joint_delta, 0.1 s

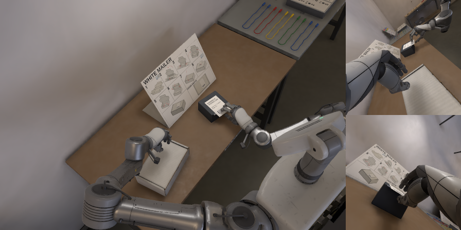R joints 10 51 -62 111 -68 -68 112, 543 -242 84, 82 -7 -57, 57 -5 82, 21, tips 15 32 134, 26 70 135, 7 69 135, -11 43 71. L joints 92 64 -123 109 4 12 76, 580 124 163, 4 -17 -99, -27 95 -17, 27, tips 15 -29 134, 25 -72 136, 7 -72 136, -11 -44 72. Torso joints 753. Base. Camera -1 481 1376, 46 -33 -82, -66 -74 -7

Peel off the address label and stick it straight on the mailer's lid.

R510498506489511511500499t500501500i500499500m500500501r500500500 L500500500500500500500501t500500500i500500500m500500500r500500500 B500500500
